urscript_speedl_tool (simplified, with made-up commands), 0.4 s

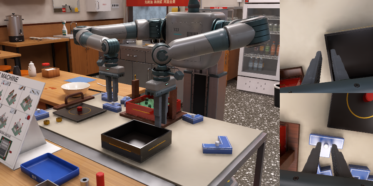R -139 449 1408, 0 100 0, -77 0 63, 27. L 75 427 1045, 0 100 0, -63 0 -77, 24. Base. Camera 517, 0 29 96, 100 1 0

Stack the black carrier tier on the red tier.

right: speedl(in_tool([0.000, 0.000, 0.000, 0.00, 0.00, 0.00]), a=5)
right: rq_move(201)
left: speedl(in_tool([-0.003, 0.012, 0.034, 0.00, 0.00, 0.00]), a=5)
left: rq_move(207)
set_base([0.000, 0.000, 0.000])
